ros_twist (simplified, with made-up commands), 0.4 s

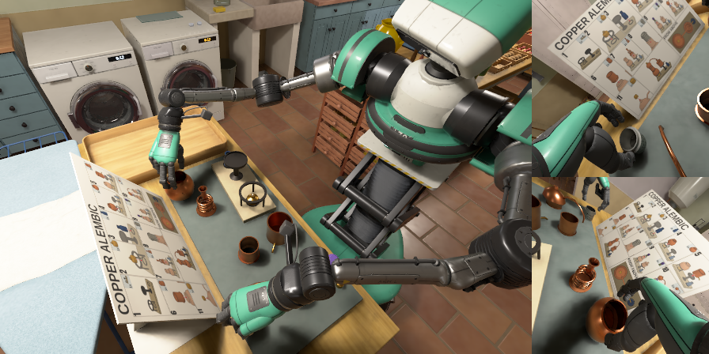R 625 -395 88, 0 0 -100, 76 65 0, 67, tips 15 6 124, 24 88 125, 6 88 125, -10 41 66, -21 39 60. L 704 43 87, 0 -1 -100, -87 50 0, 54, tips 15 -12 125, 24 -81 125, 6 -81 125, -10 -40 66, -21 -39 59. Camera 818 180 694, -48 -49 -73, -75 66 5

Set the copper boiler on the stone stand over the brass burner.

right_twist: {linear: {x: 0.001, y: 0.001, z: -0.014}, angular: {x: 0.00, y: 0.00, z: 0.00}}
right_gripper: {position: 0.052}
right_thumb: {thumb_x: 0.000, thumb_y: 0.017, thumb_z: 0.000}
right_index: {index_x: 0.000, index_y: -0.024, index_z: 0.000}
right_middle: {middle_x: 0.000, middle_y: -0.023, middle_z: 0.000}
right_ring: {ring_x: 0.000, ring_y: 0.000, ring_z: 0.000}
right_little: {little_x: 0.000, little_y: 0.000, little_z: 0.000}
left_twist: {linear: {x: 0.001, y: 0.001, z: 0.001}, angular: {x: 0.00, y: 0.00, z: 0.01}}
left_gripper: {position: 0.054}
left_thumb: {thumb_x: 0.000, thumb_y: 0.000, thumb_z: 0.000}
left_index: {index_x: 0.000, index_y: 0.000, index_z: 0.000}
left_middle: {middle_x: 0.000, middle_y: 0.000, middle_z: 0.000}
left_ring: {ring_x: 0.000, ring_y: 0.000, ring_z: 0.000}
left_little: {little_x: 0.000, little_y: 0.000, little_z: 0.000}
